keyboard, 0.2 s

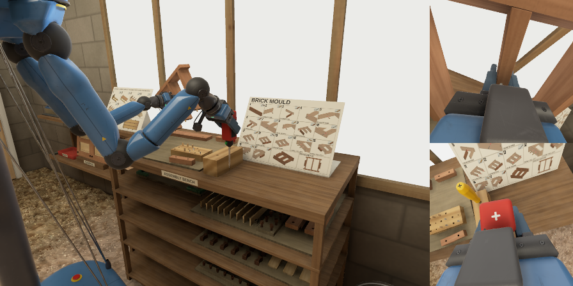R 51 255 994, 48 71 51, 73 0 -69, 46. L -200 218 1557, 75 0 66, 55 -55 -63, 22. Base. Camera 455, -1 30 95, 100 3 0

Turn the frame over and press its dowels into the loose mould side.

R> x10 L> d8 f8 w8 i7 q5 j7 x22
